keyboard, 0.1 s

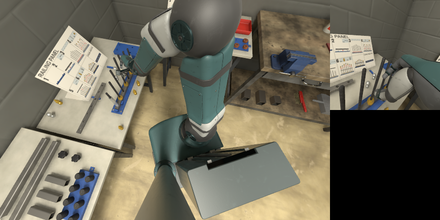R -240 553 453, -51 86 2, -25 -17 95, 20, tips 15 22 124, 15 71 125, 6 43 74. Base. Camera 814, 0 93 36, 100 0 0

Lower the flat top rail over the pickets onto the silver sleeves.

> a7 r6 s8 i1 q3 l2
